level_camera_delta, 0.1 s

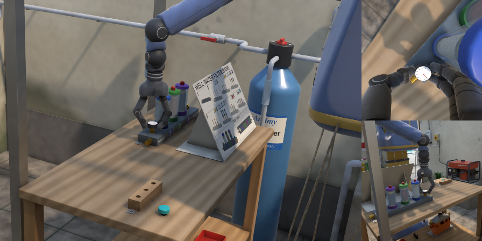R -51 724 1888, 1 100 1, 97 -1 26, 34, tips 0 -28 177, 15 28 178, -15 28 178. Base. Camera 798, 3 35 94, 100 -8 0

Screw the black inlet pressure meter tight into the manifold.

R500499501500497500484t500505500i500498501m500502500
